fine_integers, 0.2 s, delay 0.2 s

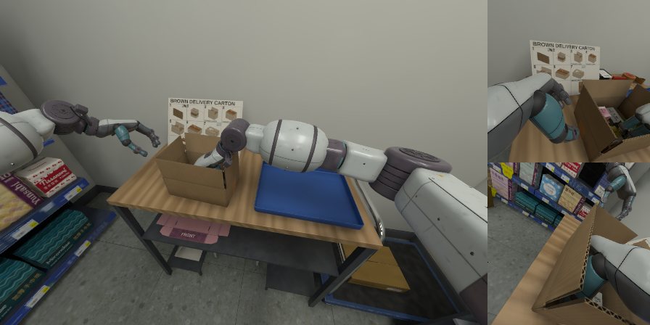R 685 101 68, -2 -3 -100, 29 96 -4, 61, tips 21 17 153, 30 98 155, 6 98 155. L 804 346 181, -16 -62 -77, -97 25 0, 56, tips 22 -20 153, 29 -96 154, 5 -96 154. Base. Camera 225 -5 536, 79 -4 -61, -6 -100 0
68501,10058,6819,-4588,-30924,581,6133,2119,1667,15346,3015,9835,15482,604,9844,15474,80355,34647,18058,15511,-20047,5616,5575,2159,-2001,15299,2949,-9600,15434,546,-9633,15415,0,0,0

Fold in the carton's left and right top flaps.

68577,10068,15378,-4587,-30928,583,6147,2130,1647,15348,3012,9846,15483,608,9896,15479,80433,29417,17462,15095,-19333,6224,8206,2149,-602,15302,2952,-10939,15440,542,-10964,15416,-10,9,1
